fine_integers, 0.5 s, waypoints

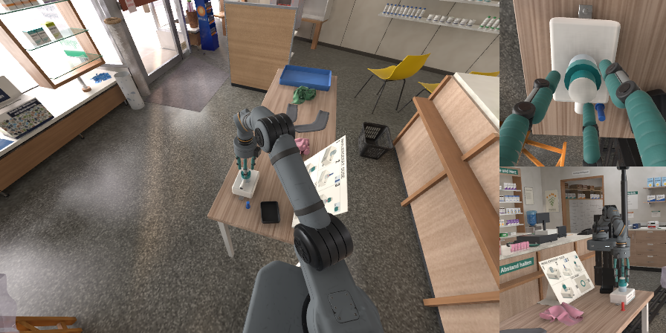R 558 376 136, -1 0 -100, 71 -70 -1, 58. Base. Camera 13 191 863, 61 18 -77, 29 -96 0
55765,37579,13569,-28964,-12076,98,5827,0,0,0

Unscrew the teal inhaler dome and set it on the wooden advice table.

55787,37566,13216,-28957,-12066,69,2125,-14,1,0
